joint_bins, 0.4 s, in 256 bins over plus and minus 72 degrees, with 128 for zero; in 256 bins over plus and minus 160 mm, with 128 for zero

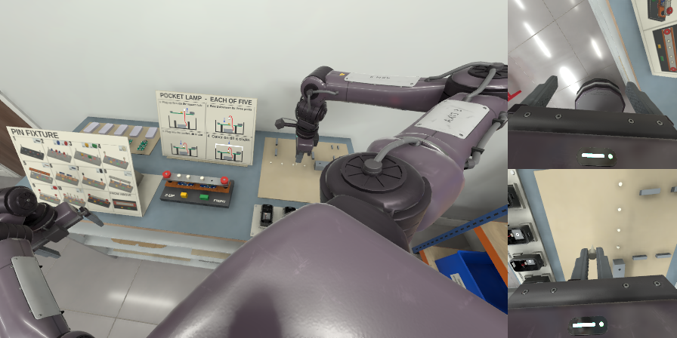R joints 72 107 -87 109 -75 0 59, 287 -532 139, 0 -1 -100, 55 -84 1, 12. L joints 40 -8 2 61 -34 -104 37, 621 128 106, 0 0 -100, 0 -100 0, 110. Torso joints 776. Base. Head -49 52. Camera 104 -60 680, 40 -47 -79, -76 -65 0

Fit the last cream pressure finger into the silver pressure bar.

129 104 136 133 118 123 156 0 128 128 128 128 128 128 128 255 128 128 128 128 128 128
